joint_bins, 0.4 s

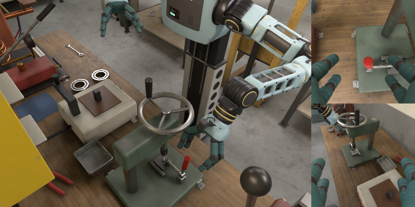R joints 69 54 -50 135 -98 57 -77, 417 -11 1243, 39 77 -51, 90 -43 5, 112, tips 19 -66 131, 19 66 131, -19 66 131, -19 -66 131. L joints -30 77 30 113 -109 57 -77, 503 440 1054, 60 -5 -80, -9 -100 0, 74, tips 19 45 131, 19 -45 131, -19 -45 131, -19 45 131. Torso joints 784. Camera 838 644 1646, -47 -53 -71, -75 66 0

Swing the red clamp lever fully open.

128 128 128 128 128 128 128 255 128 128 128 128 128 128 128 128 128 128 128 128 129 172 95 106 148 85 139 169 128 128 128 128 128 128 128 128 128 128 128 128 128
